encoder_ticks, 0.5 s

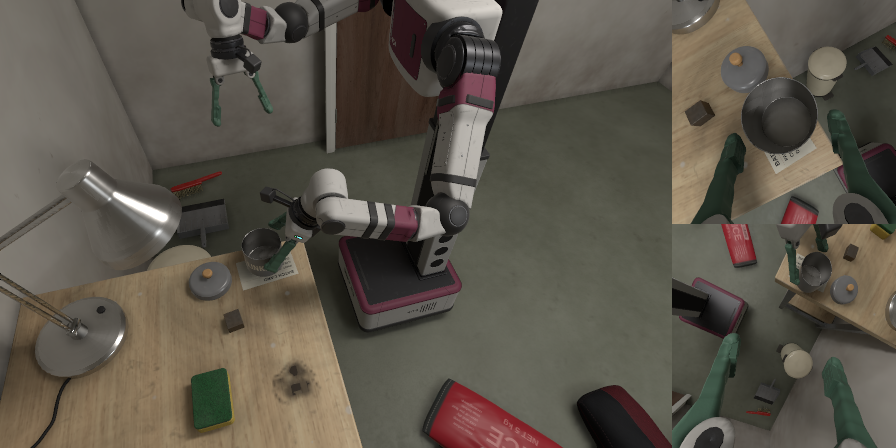R joints 79 -4 50 -149 114 -65, 510 86 1136, -1 29 -96, 98 20 5, 100. L joints 14 43 96 -132 73 -6, 502 304 944, 56 -14 -82, -25 -97 0, 100. Torso joints 817. Camera 523 856 1690, -18 -60 -78, -96 27 1
2953,2003,2614,352,3349,1309,100,2206,2540,3142,550,2875,1979,100,817

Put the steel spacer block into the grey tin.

2953,2004,2613,351,3348,1309,100,2304,2589,3116,565,2967,2056,100,817
